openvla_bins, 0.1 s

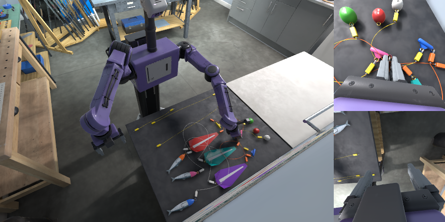R -245 157 700, 0 59 81, -83 44 -33, 94. L 471 163 1013, 59 50 63, -6 81 -59, 11. Base. Camera 934, 1 -59 -81

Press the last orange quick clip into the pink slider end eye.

128 127 128 128 128 128 255 128 130 130 128 128 128 0 128 128 128
